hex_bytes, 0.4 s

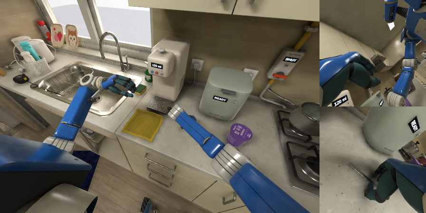R 180 681 472, 0 100 0, 94 0 35, 10, tips 18 29 106, 18 64 108, 6 43 74. L -122 351 423, 87 42 -27, -40 91 12, 19, tips 15 -30 124, 21 -64 125, 4 -64 125. Base. Head 17 46. Camera 1592, 0 72 69, 100 0 0

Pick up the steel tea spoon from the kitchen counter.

80180B813800800800E47800800800800800800800800800800800800800800800CDF800800800800800800800800800800800800800800
